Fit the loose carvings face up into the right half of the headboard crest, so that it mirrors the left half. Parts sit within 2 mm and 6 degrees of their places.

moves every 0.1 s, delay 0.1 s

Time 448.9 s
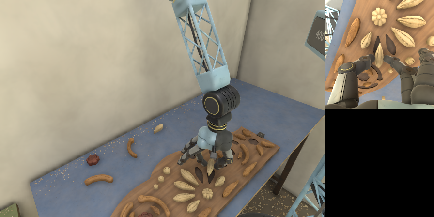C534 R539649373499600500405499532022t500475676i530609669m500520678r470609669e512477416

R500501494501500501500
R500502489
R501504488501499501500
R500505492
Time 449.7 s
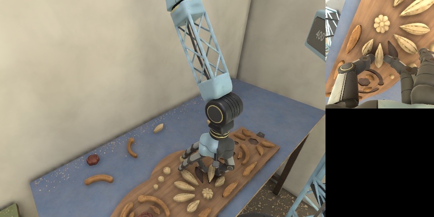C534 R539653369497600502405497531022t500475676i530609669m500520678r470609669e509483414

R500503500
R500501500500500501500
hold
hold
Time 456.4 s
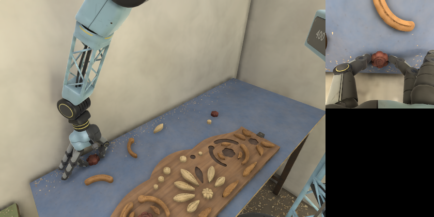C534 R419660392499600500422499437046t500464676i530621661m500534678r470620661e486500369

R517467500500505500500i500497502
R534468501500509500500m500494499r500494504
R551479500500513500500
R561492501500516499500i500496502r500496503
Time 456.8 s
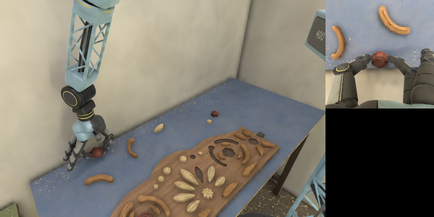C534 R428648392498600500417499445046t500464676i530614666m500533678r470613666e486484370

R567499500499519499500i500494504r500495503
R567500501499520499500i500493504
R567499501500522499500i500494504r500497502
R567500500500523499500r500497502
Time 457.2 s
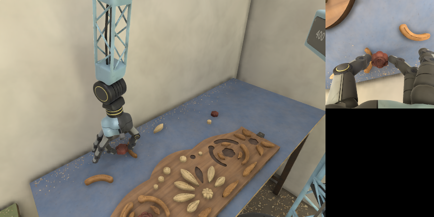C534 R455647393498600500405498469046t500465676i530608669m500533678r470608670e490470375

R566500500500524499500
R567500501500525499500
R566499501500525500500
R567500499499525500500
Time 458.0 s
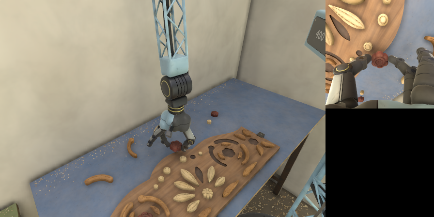C534 R507647395499600501407499536046t500465676i530605671m500533678r470606671e507463406

R563500500500522500500e537510542
R563501499499520499500e537512539
R563500500499519499500e541513539
R562499500500517500500e548514541
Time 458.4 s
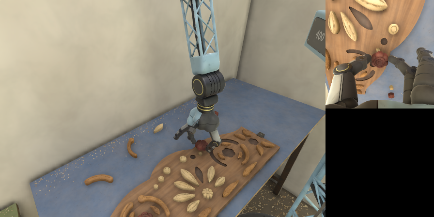C534 R537647396499600501425499566046t500465676i530605671m500533678r470605671e522467424

R559500500500515500500
R553501500500512500500
R538504500500508500500
R523508499500504499500
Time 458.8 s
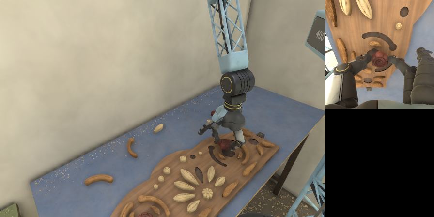C534 R560647398499600501440498580046t500465676i530605671m500533678r470605671e543473441

R510507500500502499500
hold
R501500500
hold
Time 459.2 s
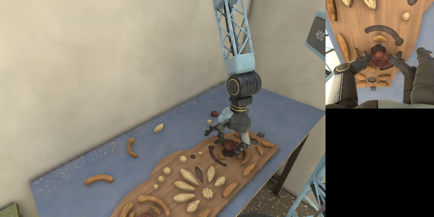C534 R564649398500600501442499582046t500465676i530605671m500533678r470605671e548477445

R500500500
R498501498499500500500
R495503494498500499500
R494504493498500499500
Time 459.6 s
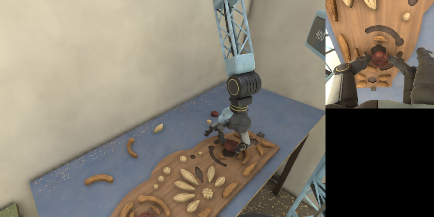C534 R564649397500600500442500582046t500465676i530605671m500533678r470605671e548477445

R495505495498500499500
R498507497
R500509499
R500509499
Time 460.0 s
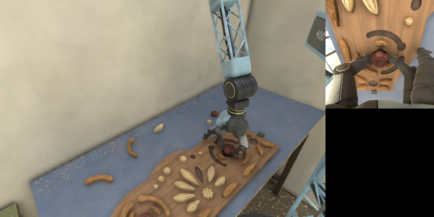C534 R562652395501600498442502582046t500465676i530605671m500533678r470605671e545479444

R499507500
R500504500
hold
R500500500
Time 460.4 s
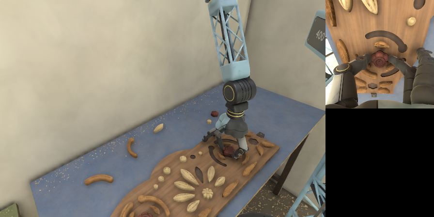C534 R562655395501600498442502582046t500465676i530605671m500533678r470605671e545482444

hold
hold
hold
R499500499
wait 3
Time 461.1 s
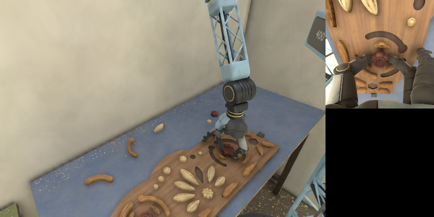C534 R562655395501600498442502582046t500465676i530605671m500533678r470605671e544482444

Rt500502499m500496499
Rt500501500m500499500
Rt500499500m500501500
hold
Rt500499500m500501500
Rt500499500m500501500
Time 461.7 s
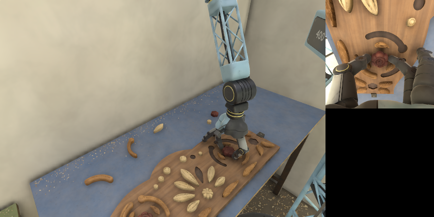C534 R562655395501600498442502582048t500463676i530605671m500535678r470605671e544482444

Rt500497500m500503500
Rt500497500m500504500
Rt500498500
Rm500503500
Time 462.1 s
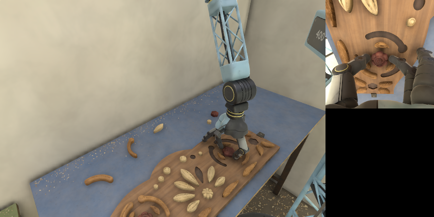C534 R562655395501600498442502582053t500461676i530605671m500537678r470605671e544482444

R500497500
R500486502
R499478509i500507495m500499500r500507495
R497480529500499500500i500513491r500513491
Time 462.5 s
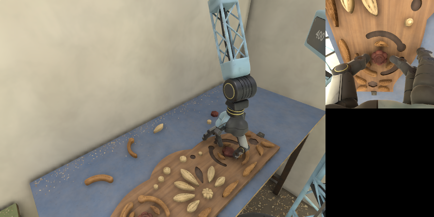C534 R562651395501600498442502582055t500461676i530605671m500539678r470606671e545480444

R496488548501497500500i500515489r500515490
R495495561501496500500i500512491r500512491
R494498563501495500500i500508494r500507494
R494500564501494501500i500505496
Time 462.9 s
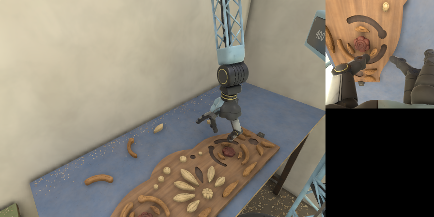C534 R560647412501600499439501580054t500461676i530619661m500538678r470621661e548467443

R494500564501494501500r500504497
R495501564501495501500r500504496
R495502560502495501500i500502498r500503497
R495508550502496501500
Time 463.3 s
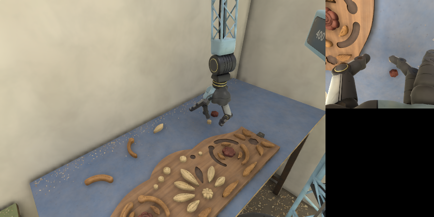C534 R556647442500600500433500574054t500461676i530622660m500538678r470624658e554462445

R496514536501497501500
R498518519
R500517505
R500510499501500500500
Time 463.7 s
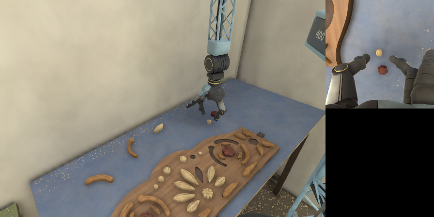C534 R554653455499600500430499571054t500461676i530622659m500538678r470624657e558467448

hold
hold
hold
R500500500t500502500m500498500
R500501500t500506500m500494500
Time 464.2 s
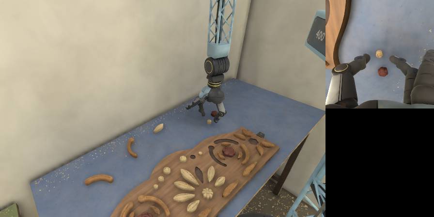C534 R554654454499600501430498571054t500461676i530622659m500538678r470624657e558470449

Rt500509500m500491500
R501501499t500507500m500494500
R501501499t500503499i500501499m500495499r500498502
R500502499t500501500i500503497m500499500r500501500
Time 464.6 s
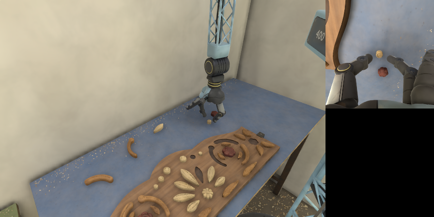C534 R555655454499600501430498571039t500468676i530622659m500530678r470624657e558470449

R500504500t500504500m500497500
R500507500t500501500i500503497m500498500r500499500
R500510500t500504499i500499500m500494499r500496504
R500512499t500502500i500503497m500499500r500501499
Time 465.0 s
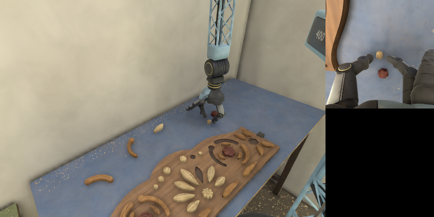C534 R555656454499600501430498571035t500470676i530621660m500528678r470624658e558472449

R500510499m500498500r500503497
R500506500t500503499i500503497m500496499r500499500
Rt500499500i500506495m500501500r500502498
Rt500502500i500504497m500496500r500499501
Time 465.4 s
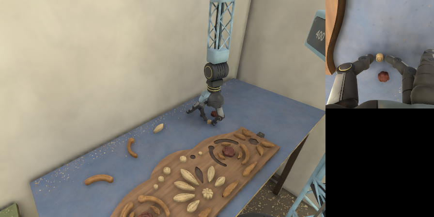C534 R555660454499600501430498571028t500473675i530618662m500524677r470622659e557476450

R500500500t500499501i500506494m500502501r500503498
Rt500501500i500503497m500498500r500500501
Rt500500501m500500501r500501499
Rt500504500i500502499m500496500
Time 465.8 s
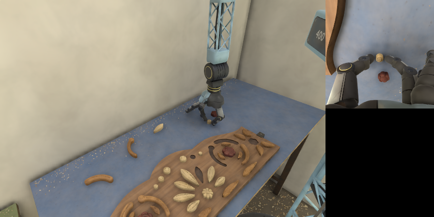C534 R555660454499600501430498571028t500473675i530624658m500524678r470624658e557476450

R500501500
Rt500505500m500495500
Rt500504500m500496500
Rt500504500
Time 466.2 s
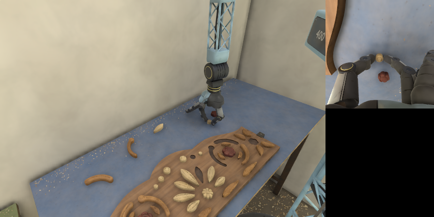C534 R555660454499600501430498571021t500476676i530623658m500520678r470621660e557476450

Rt500501500m500499500
Rt500502499i500499500m500497499r500501499
R500499500i500498502r500499500
R500487500t500503499i500497502m500496498r500499501
R499474497i500499501m500496499
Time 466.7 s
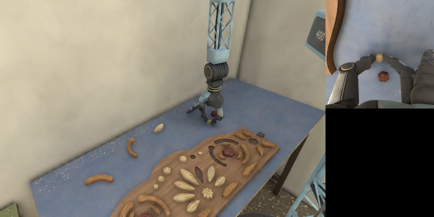C534 R555660454499600501430498571019t500477676i530619662m500519678r470618663e557476450

R492467483501502500500r500501499
R483469466500504500500
R474480451500506500500i500501499
R471492442500508500500r500498501e463494480
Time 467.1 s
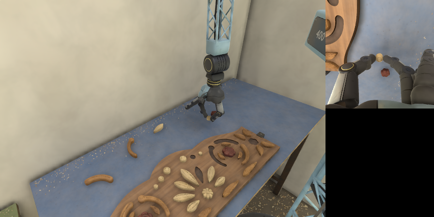C534 R552649447498600502432498573019t500477676i530618663m500519678r470618663e554464445

R470500437500509500500r500497502e460503479
R470501437500509500500i500499501r500496503e458504477
R469500437499508500500e459506475
R470500438499508500500e460506474
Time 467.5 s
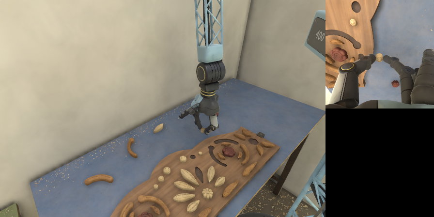C534 R539647419498600502443497582019t500477676i530618663m500519678r470615665e538464436

R473501444499506500500i500500499r500498501e465509475
R477502452500505500500e469508477
R483505467500503500500e479509485
R490508480
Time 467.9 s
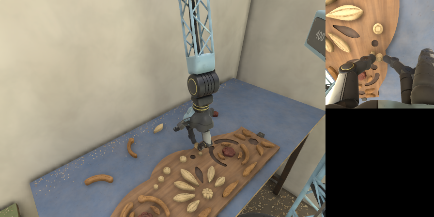C534 R529647396499600502450497587019t500477676i530614666m500519678r470612666e523467425

R496506492499500500500
hold
hold
R501500500
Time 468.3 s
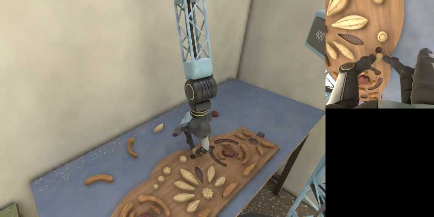C534 R527649393499600502450498587019t500477676i530612667m500519678r470612666e519469422

R500500500
R496501497
R493502495500501500500
R493504495
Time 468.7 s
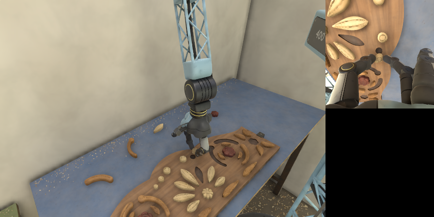C534 R526650392499600501450498587019t500477676i530612667m500519678r470612666e519469422

R495505496
R497507498
R499509499
R500509500
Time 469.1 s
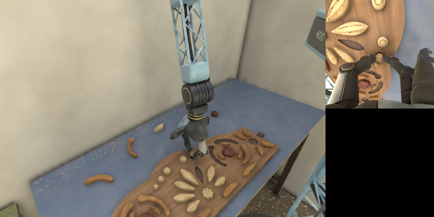C534 R524652391499600502451498587019t500477676i530612667m500519678r470612666e517472420

R501507500
hold
R500501500
hold
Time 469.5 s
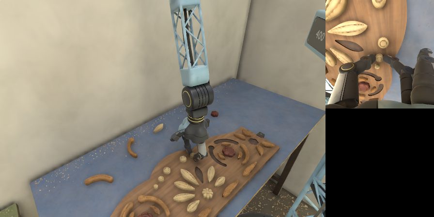C534 R525655391499600502451498587019t500477676i530612667m500519678r470612666e517475421

hold
Rt500501500i500505496m500497499
Ri500502499m500499500
Rt500499500i500501500m500501500
hold
Rt500499500m500501500
Rt500498500m500501500
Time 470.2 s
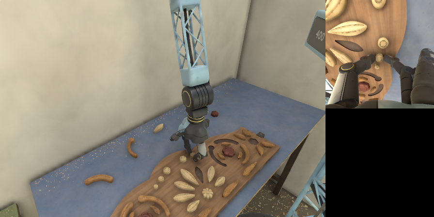C534 R524655391499600502451498587021t500476676i530613667m500520678r470612666e517475421

Rt500496500m500503500
Rt500493500i500505497m500506500r500504497
Rt500493500i500508494r500508494
Rt500493500i500510492r500509493
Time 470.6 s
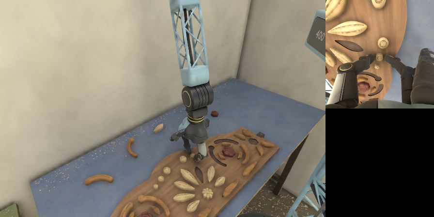C534 R524655391499600502451498587029t500472676i530614666m500524678r470614665e517475421

R500498500i500508493r500508494
R499487501t500499500i500506495r500505496
R496477506501504500500t500502500r500503497
R488478521501519500500t500504500i500504496
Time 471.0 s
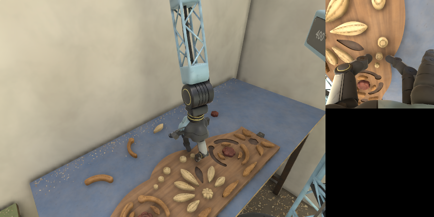C534 R524653391499600501451498587036t500467676i530621660m500526678r470623658e517473420

R480487534500534500500i500503497
R477495540499543500500r500501499
R477499538500545500500i500504496
R480500533501546500500i500504496
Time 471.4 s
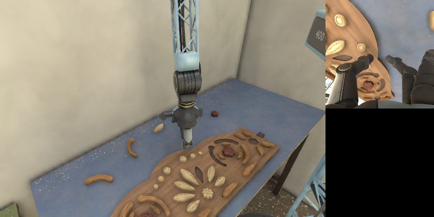C534 R517646403500600502490498600032t500471676i530622660m500526678r470624657e520464421

R482500531501545500500
R484500528500541500500
R486500524500537500500
R487500521501534500500
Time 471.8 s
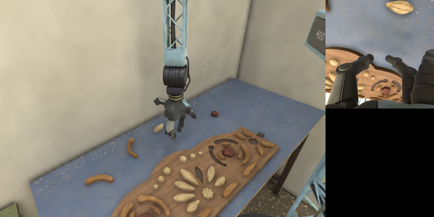C534 R509646415501600501552498585032t500471676i530622659m500526678r470624657e517462417

R488499519501531500500e467505462
R489499519501529500500e467505459
R489499519501528500500e470510461
R488500521501531500500e471515461
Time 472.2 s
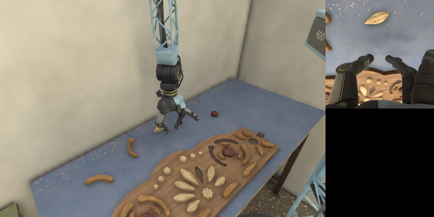C534 R503646424501600500588499548032t500471676i530622659m500526678r470624657e505464402

R487500523501534500500e475519466
R486500524501534499500e479519470
R486500525501534499500e484520477
R485501526501534500500e488520483
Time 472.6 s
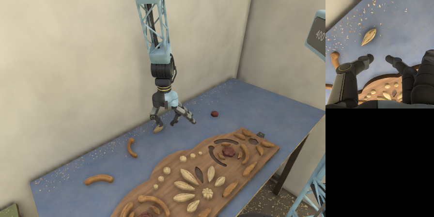C534 R498646432502600500600498507032t500471676i530622660m500526678r470624657e495471388

R485506527501534500500e490527488
R483510528501534500500e493530494
R487515522501529501500e496529498
R494518511501519501500e498524500
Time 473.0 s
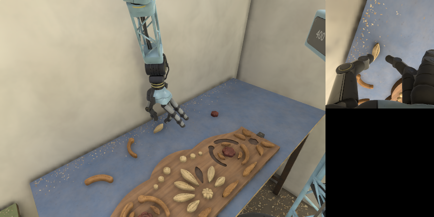C534 R490649444502600499589497454032t500471676i530622660m500526678r470624657e491482382

R500516502501509501500
hold
R500501500500501500500
R500499500
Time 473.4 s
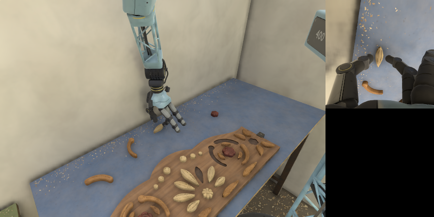C534 R489654446501600499582498443032t500471676i530622660m500526678r470624657e490489382

hold
hold
R500503500t500499500m500501499
R499508499
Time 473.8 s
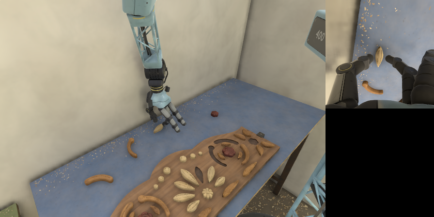C534 R489654446502600499582498443032t500471676i530622660m500526678r470624657e490489382

R499513499500499500500m500501500
R499514500
R500511500
R500507500
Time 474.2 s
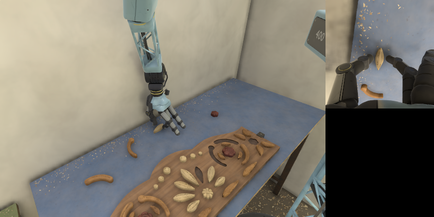C534 R489659446502600499583498444034t500470676i530622660m500527678r470624657e490493383

R500504500
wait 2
Ri500503497
R501501500t500503500m500496500
Rt500504500m500495500
